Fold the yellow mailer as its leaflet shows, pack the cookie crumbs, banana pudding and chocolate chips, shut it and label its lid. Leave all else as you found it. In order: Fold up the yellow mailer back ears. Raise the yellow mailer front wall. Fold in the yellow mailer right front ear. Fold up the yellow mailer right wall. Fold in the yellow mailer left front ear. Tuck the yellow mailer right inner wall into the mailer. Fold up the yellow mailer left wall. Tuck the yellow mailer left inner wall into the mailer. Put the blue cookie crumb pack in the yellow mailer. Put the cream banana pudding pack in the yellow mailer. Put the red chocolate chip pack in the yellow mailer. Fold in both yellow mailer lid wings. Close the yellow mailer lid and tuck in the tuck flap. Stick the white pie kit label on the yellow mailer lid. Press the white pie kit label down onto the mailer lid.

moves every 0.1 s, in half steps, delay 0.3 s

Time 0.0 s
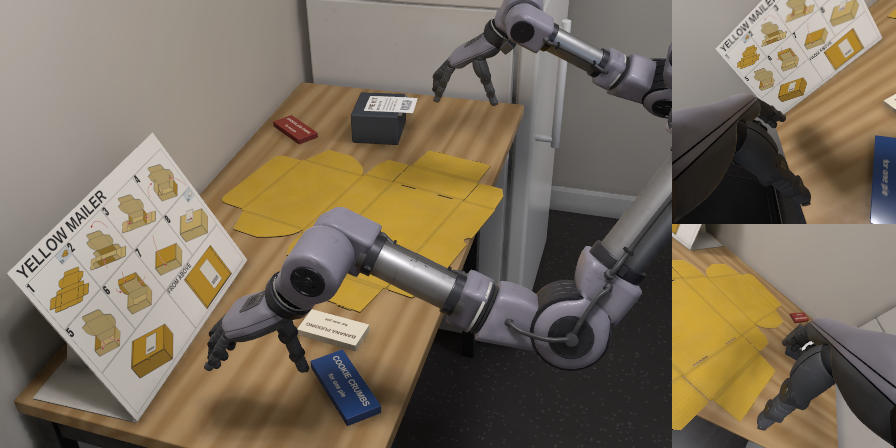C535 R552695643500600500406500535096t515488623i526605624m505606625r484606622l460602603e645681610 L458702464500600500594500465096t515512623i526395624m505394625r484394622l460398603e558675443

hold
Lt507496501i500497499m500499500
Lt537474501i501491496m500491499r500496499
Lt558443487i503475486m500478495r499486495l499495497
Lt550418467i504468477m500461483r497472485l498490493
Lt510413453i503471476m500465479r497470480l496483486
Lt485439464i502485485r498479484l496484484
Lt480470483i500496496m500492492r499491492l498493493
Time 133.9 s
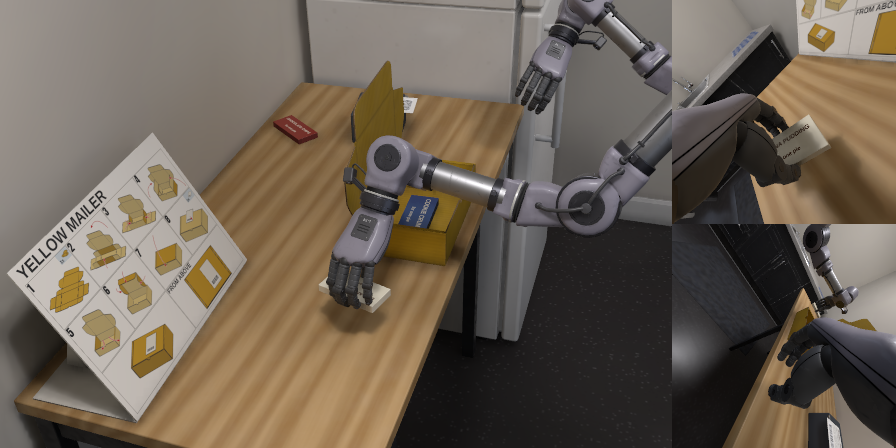C535 R595712665461592503470490405037t515521624i523573625m505573626r487574622l466574609e672697637 L494717524500600500563501577050t515485624i524420625m505419625r486419622l466424609e589686517

L570476552501538497500
L566478558502538499500
L554484566500538500500
L540488574500538500500
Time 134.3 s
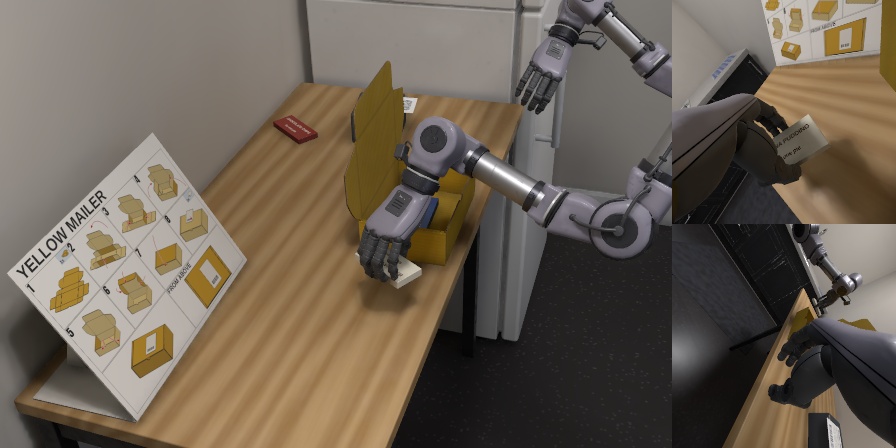C535 R595712665461592503470490405037t515521624i523573625m505573626r487574622l466574609e672697637 L509712534500600500582500557050t515485624i524420625m505419625r486419622l466424609e600691511

L527492584502538499500
L514496586502538499500
L506498587500538500500
L505500588499538498500
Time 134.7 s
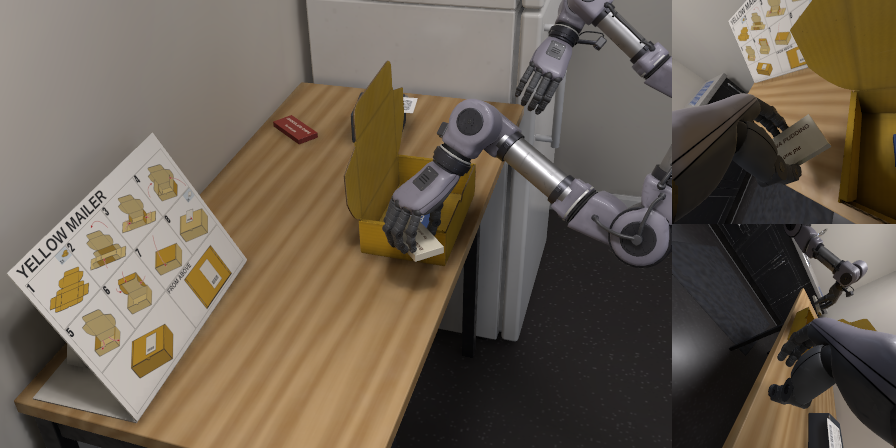C535 R595712665461592503470491405037t515521624i523573625m505573626r487574622l466574609e672697637 L520709550500600500596500529050t515485624i524420625m505419625r486419622l466424609e607697520

L505500588500536500500
L505498588502536499500
L506500587502536499500
L505500588500538500500
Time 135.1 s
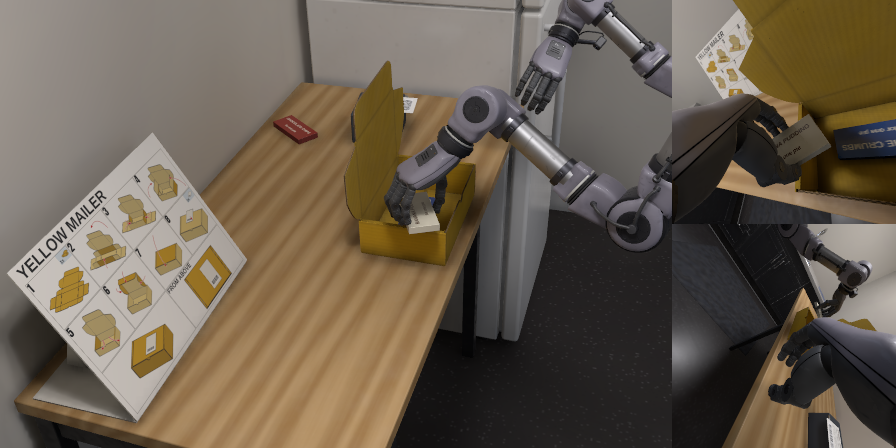C535 R595712665461592503470491405037t515521624i523573625m505573626r487574622l466574609e672697637 L521709566500600499600500505050t515485624i524420625m505419625r486419622l466424609e610699536

L505500588500538500500
L504498582502534499500
L503500551502522499500
L502500519
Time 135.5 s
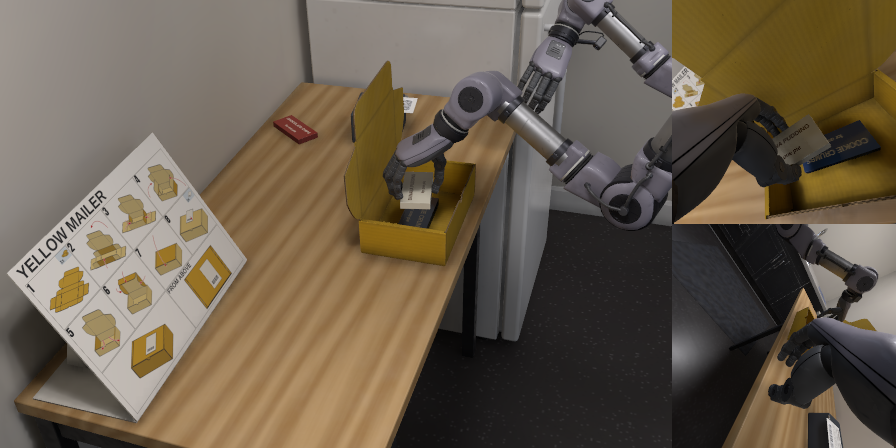C535 R595712665461592503470491405037t515521624i523573625m505573626r487574622l466574609e672697637 L522709585500600499598500478050t515485624i524420625m505419625r486419622l466424609e611697550

hold
Lt500487498
hold
hold
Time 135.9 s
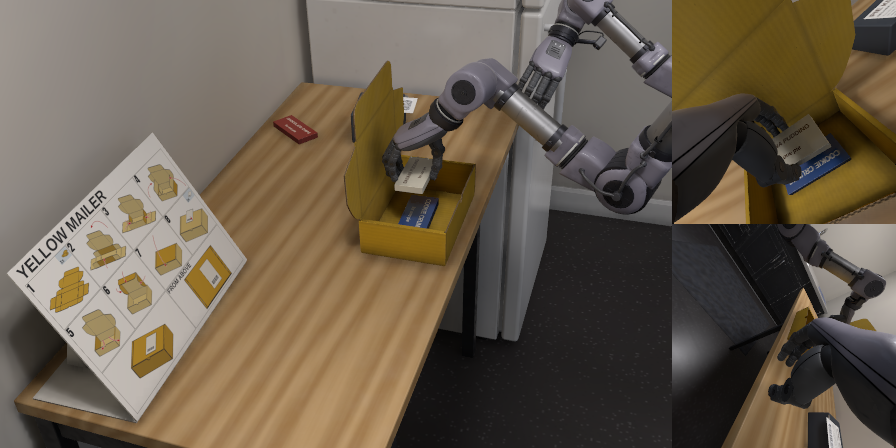C535 R595712664461592503470490405037t515521624i523573625m505573626r487574622l466574609e672697637 L523709594500600500594499466050t515485624i524420625m505419625r486419622l466424609e611696555

hold
L502500499
hold
hold
hold
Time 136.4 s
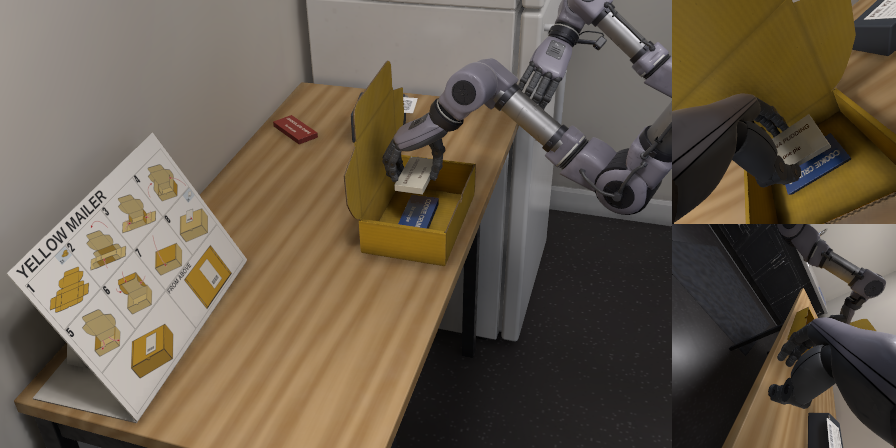C535 R595712665461592503470490405037t515521624i523573625m505573626r487574622l466574609e672697637 L523709594500600500594500466050t515485624i524420625m505419625r486419622l466424609e611696555

L497534499
L497568499
L499588498500502500500
L499580498
L499562498
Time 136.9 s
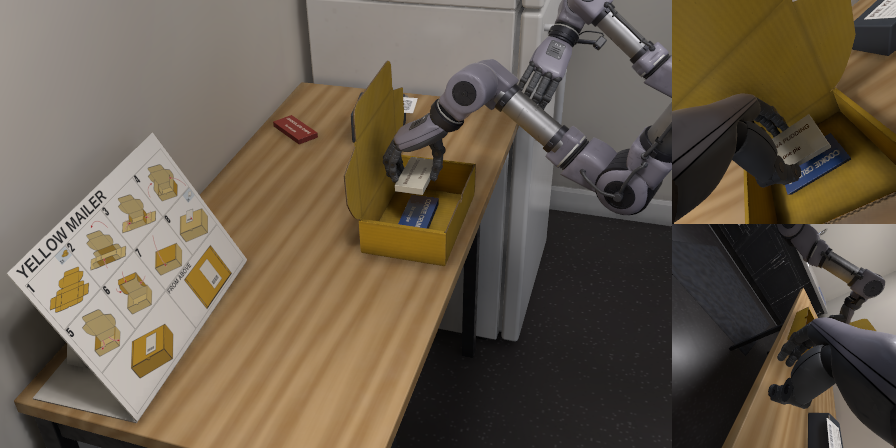C535 R595712665461592503470491405037t515521624i523573625m505573626r487574622l466574609e672697637 L523715594501600500594499466050t515485624i524420625m505419625r486419622l466424609e613697553

L500540500
L500520500
hold
hold
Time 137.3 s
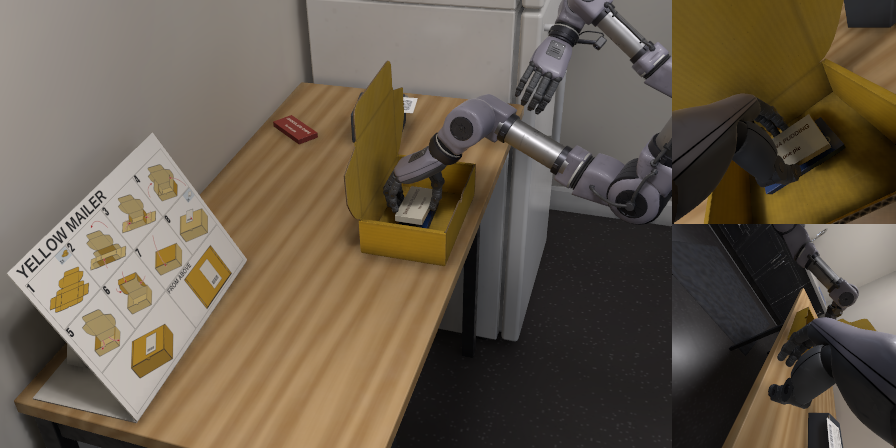C535 R595712665461592503470491405037t515521624i523573625m505573626r487574622l466574609e672697637 L523729593501600500594499465050t515485624i524420625m505419625r486419622l466424609e616699550

hold
R535500500t500496500i500504500m500504499r500503500l499503500 Lt500493500i500503500m500502500r500501500
R570500499t500493500i501507500m500507499r499507500l499506500 Lt501500500i500501500m500501500r500501500
R589502497t500490500i501510500m500510500r499510500l498510500 Lt500501500i500499500m500499500r500499500l500499500
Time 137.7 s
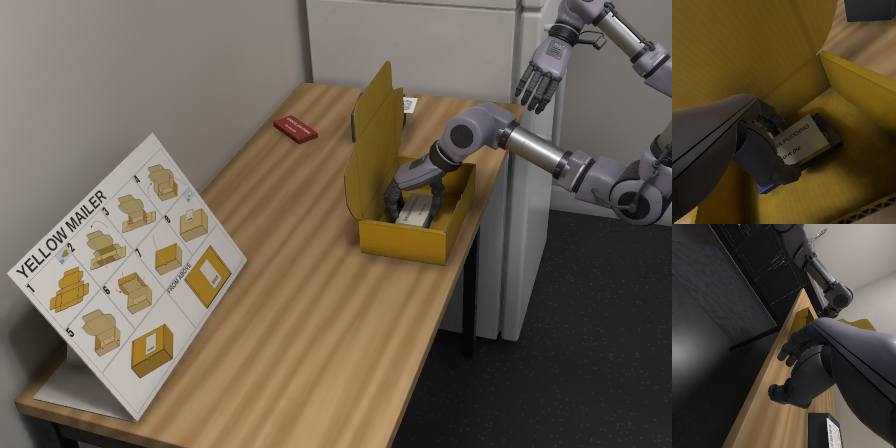C535 R595712665461592503470490405037t515521624i523573625m505573626r487574622l466574609e672697637 L523730593500600500594500465050t515485624i524420625m505419625r486419622l466424609e616699550

R587502498t500489500i501511500m500511500r499511500l498510500
R584500497t500489500i501511500m500511500r499511500 Lt499500500i500499500m500498500r500498500l500498500
R587500498t500489500i501511500m500511500r499511500l499506499 L500494500i500499500m500498500r500498500l500498500
R587500498t500488500i501511500m500511500r499511500l499507498 L502460499t500504500i500495500m500495500r500495500l499495500
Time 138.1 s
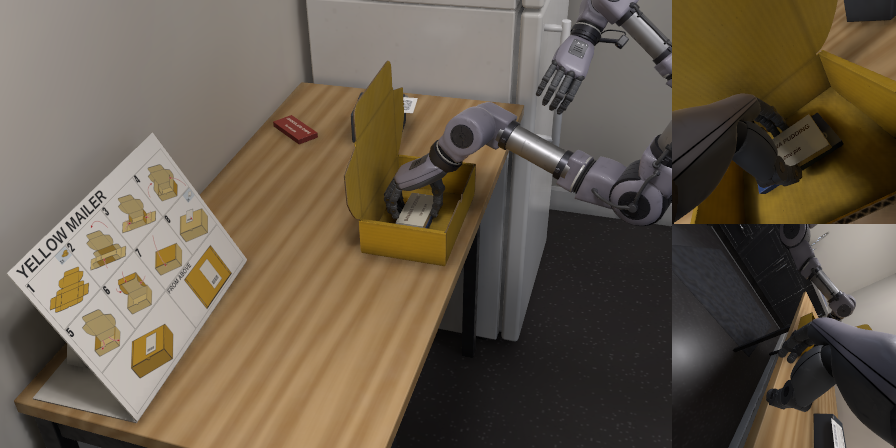C535 R611712664461592504470491405057t515511624i524583625m505584625r486584622l464584609e690701641 L523730593500600500594500465054t515487624i524418625m505418625r486418622l466424609e616699550

R581500499t500488500i501510500m500511500r499510500l498508497 L501424497t501509500i501492500m500492500r499492500l498489500
R550500499t500489499i501507500m500511500r499509500l498509497 L505410482t501511500i501490500m500490500r499490500l497487499
R517502499t500492499i501506500m500509500r499507500l498508497 L515422460t500512500i501490500m500489500r499490500l498489497
Ri501505499m500505500r499506500 L523446435t500511500i501490500m500489500r499490500l498491496
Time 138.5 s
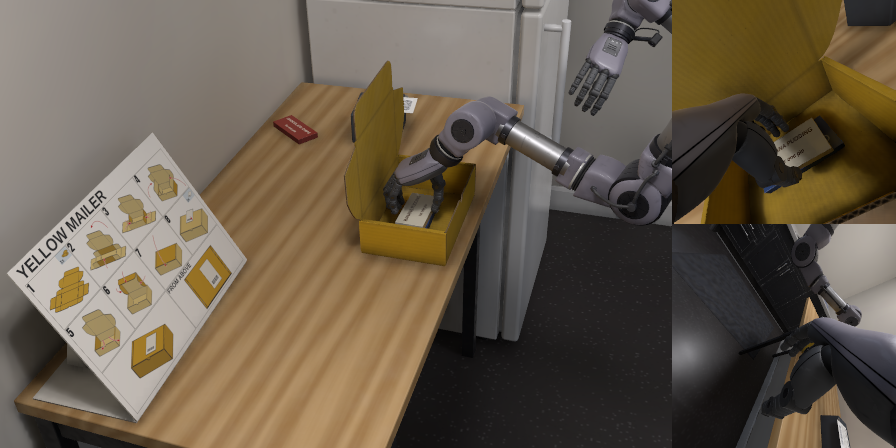C535 R629712664461592504470491405087t515496625i525598625m505598625r485598622l462593607e716698650 L523722593500600500594500465063t515491625i524413625m505413625r486413622l464417610e615698551

Rl499503498 L531474418t500511499i501491500m500489500r499491500l498491496
L536494409t500510499i501494500m500492500r499492500l498491496
L535500407i501495499r499494500
L535500407l499495498
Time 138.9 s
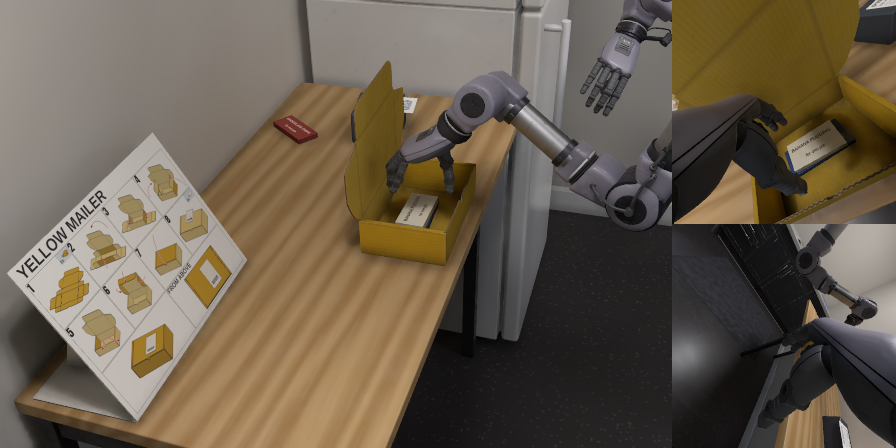C535 R631712664461592503470490405096t515488623i526605624m505606625r484607622l461599605e721697652 L528710579500600500594500465095t515508624i526398625m505397626r484398622l462404606e614700541

L532500415
L520500447
hold
L500500500
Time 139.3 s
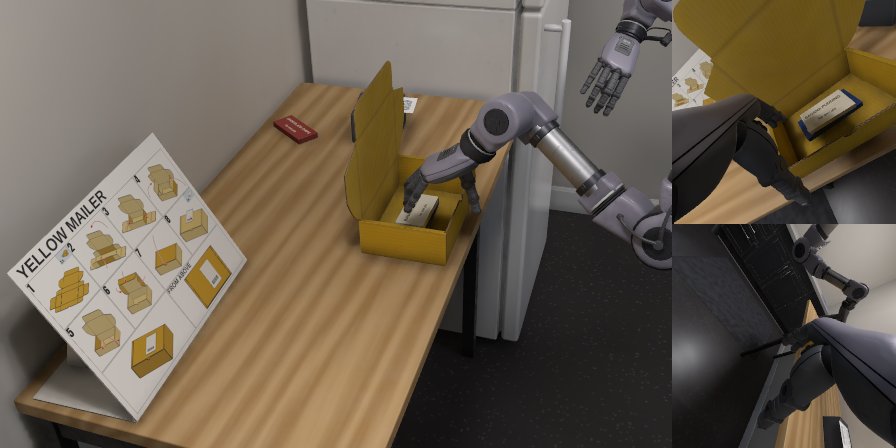C535 R631712664461592503470490405096t515488623i526605624m505606625r484607622l461599605e721697652 L535710562500600500594500465096t515512623i526395624m505394626r484393622l461399604e617698511

hold
hold
L500500500
R500498500
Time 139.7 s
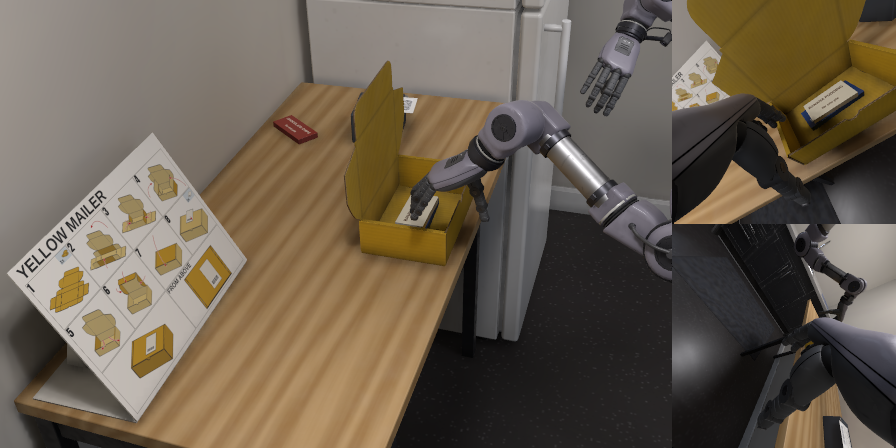C535 R631712664461592503470490405096t515488623i526605624m505606625r484607622l461599605e720697652 L536710560500600500594500465096t515512623i526394624m505394626r484393622l461399604e616696505

hold
hold
hold
hold
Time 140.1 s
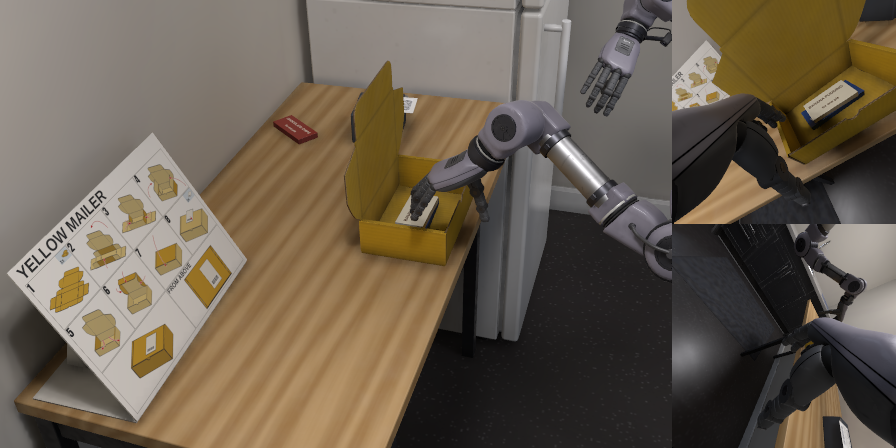C535 R631712663461592503470491405096t515488623i526605624m505606625r484607622l461599605e720697652 L536710560500600500594500465096t515512623i526394624m505394626r484393622l461399604e616696505

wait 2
B506500505
B517501514
R496498502 B530502524
B542503532
B551504539
B558505545
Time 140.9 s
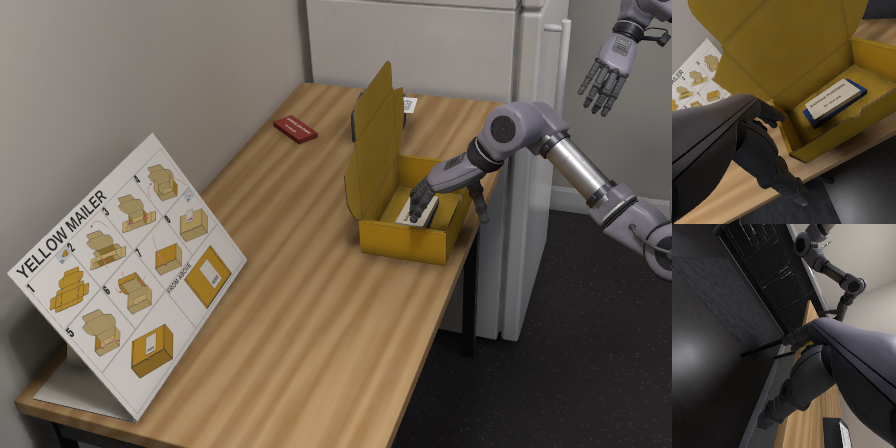C535 R626712664461592502472491404096t515488623i526605624m505606625r484607622l461599605e712697657 L533710558500600500595500468096t515512623i526394624m505394626r484393622l461399604e614696506

B563506550
B567506553
B568506553
B566506551
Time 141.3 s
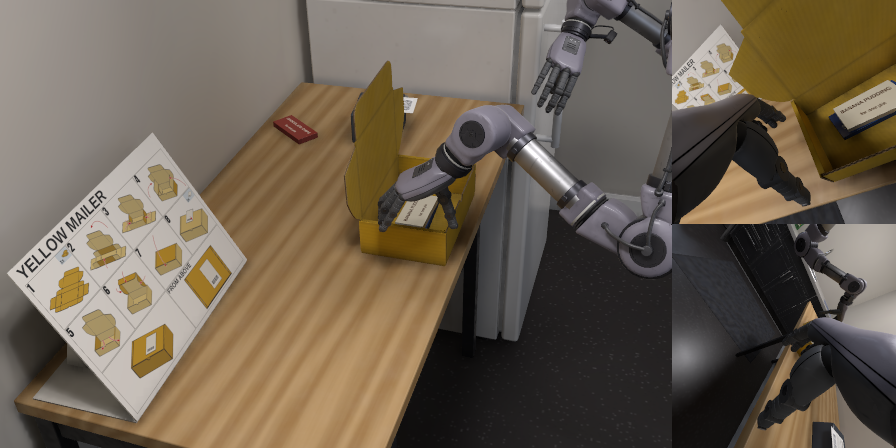C535 R591712668461592497486491401096t515488623i526605624m505606625r484607622l461599605e681697672 L514710551500600500598500481096t515512623i526394624m505394626r484393622l461399604e602696510

B562506549
B556505545
B548504538
B539503530
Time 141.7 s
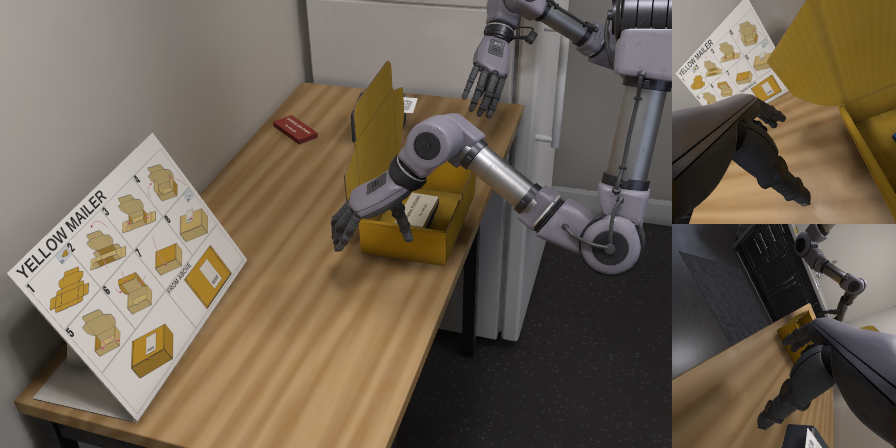C535 R556712668462592492499491400096t515488623i526605624m505606625r484607622l461599605e640697684 L496710541500600500600500494096t515512623i526394624m505394626r484393622l461399604e587696512

B529502523
B516501513
hold
hold
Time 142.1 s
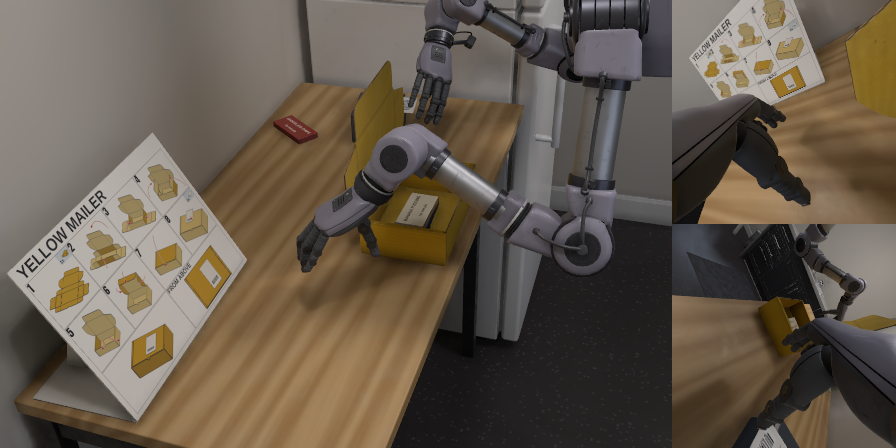C535 R529712664463592488510491401096t515488623i526605624m505606625r484607622l461599605e615697689 L483710531500600500600500505096t515512623i526394624m505394626r484393622l461399604e578696513

hold
hold
hold
hold
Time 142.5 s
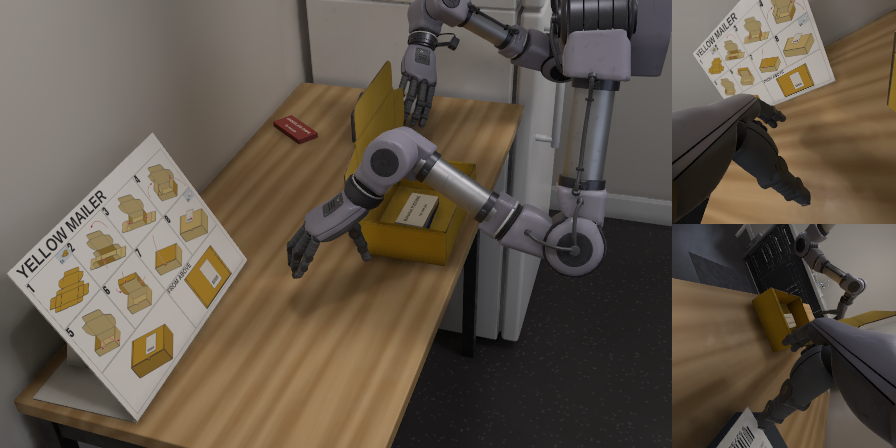C535 R527712663464592487511490401096t515488623i526605624m505606625r484607622l461599605e613697689 L482710530500600500600500506096t515512623i526394624m505394626r484393622l461399604e578696513

hold
hold
R465484516499514494500
R431470531497530488500
R411462540496536486500
